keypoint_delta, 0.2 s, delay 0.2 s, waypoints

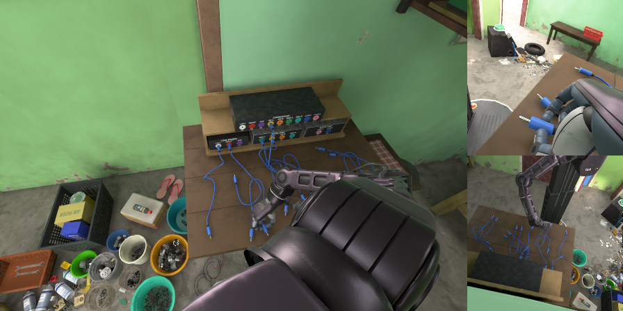R 103 730 221, 12 91 -39, -96 1 -27, 2, tips 15 28 90, 16 48 92, 6 37 53, -8 34 48, -18 34 43. Base. Head -41 54. Camera 744, 0 81 59, 100 0 0

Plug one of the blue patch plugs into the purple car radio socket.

R505471543466497485474499503t501505498i501495498m500500499r500500500l500500500 B500500500 E500500
